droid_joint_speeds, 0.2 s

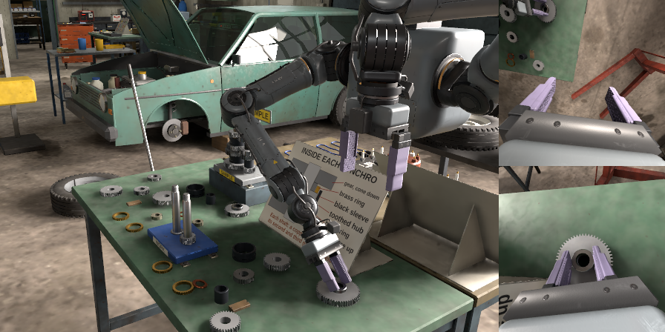R joints 71 14 -122 98 -17 -7 -117, 310 117 36, -10 63 -77, 99 16 0, 41. L joints 144 40 -139 95 -78 38 131, 500 343 446, 0 0 -100, 0 100 0, 94. Torso joints 553. Base. Camera 1099 861 732, -53 -78 -34, -83 56 1

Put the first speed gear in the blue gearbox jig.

[0.14, 0.06, 0.08, 0.19, -0.11, -0.04, 0.12, 0.99, 0.00, -0.01, 0.00, -0.01, 0.00, 0.00, -0.01, 0.00, 0.001, 0.000, 0.000, 0.00]
